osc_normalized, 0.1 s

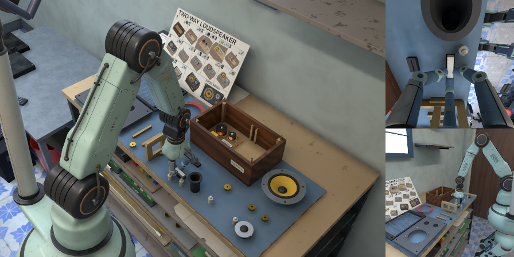R 353 60 36, 0 1 -100, -86 50 0, 10, tips 0 -12 146, 12 7 146, -11 6 146. Base. Camera -233 -644 1115, 49 52 -70, 73 -68 0

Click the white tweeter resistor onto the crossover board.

[0.003, 0.001, 0.085, 0.000, 0.000, 0.000, 1.00, 0.000, 0.000, 0.000, 0.000, 0.000, 0.000, 0.000, 0.000, 0.000, 0.000, 0.000, 0.000]
